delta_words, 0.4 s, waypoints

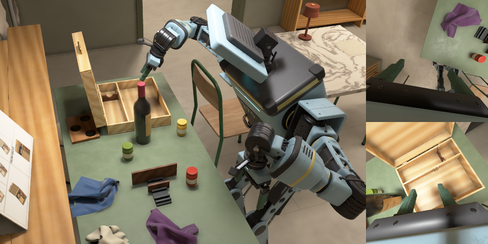R -148 971 1559, -49 87 -2, -3 0 100, 54. L 231 908 816, 0 100 0, -43 0 90, 110. Base. Camera 1192, 2 62 78, 100 -3 0

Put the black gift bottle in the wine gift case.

R right 54 up 47 near 72 cw 7 tipleft 7 open 4 L right 0 B500500500
